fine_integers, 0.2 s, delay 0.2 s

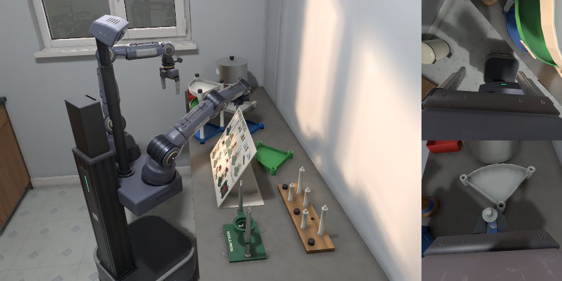R 769 -19 109, 42 53 -73, 78 -62 0, 17. L 415 163 258, 0 0 -100, 0 -100 0, 110. Base. Camera -685 -1272 936, 61 62 -49, 70 -71 -3
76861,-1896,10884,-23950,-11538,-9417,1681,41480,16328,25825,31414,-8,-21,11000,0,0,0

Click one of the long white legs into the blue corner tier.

76775,-1889,9105,-23954,-11520,-9403,0,41437,16328,25840,31425,-7,-3,11000,-29,-1,0
